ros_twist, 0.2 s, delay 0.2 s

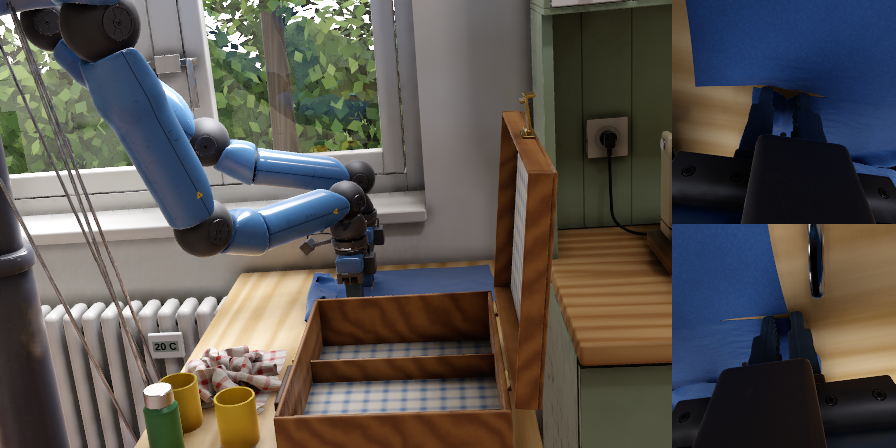R 503 -94 13, 1 0 -100, -57 -82 -1, 13. L 602 48 13, 0 0 -100, -54 -84 0, 21. Base. Camera -185 -1514 659, 41 87 -28, 89 -45 -10

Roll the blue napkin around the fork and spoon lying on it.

right_twist: {linear: {x: 0.000, y: 0.001, z: 0.005}, angular: {x: -0.01, y: -0.02, z: 0.02}}
right_gripper: {position: 0.010}
left_twist: {linear: {x: 0.002, y: -0.003, z: -0.005}, angular: {x: 0.01, y: 0.03, z: 0.00}}
left_gripper: {position: 0.016}
cmd_vel: {linear: {x: 0.000, y: 0.000}, angular: {z: 0.00}}
